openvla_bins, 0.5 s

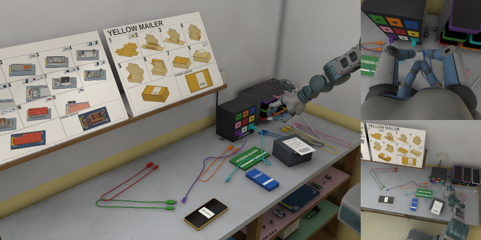R 425 -19 1577, -49 47 73, 87 31 38, 22, tips 0 -31 158, 31 0 157, 0 10 156, -9 0 156. Base. Camera 854, -1 -88 -47

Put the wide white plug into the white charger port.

71 168 119 129 155 142 11 128 128 128 128 128 128 128 128 128 128 128 128 128 128 128
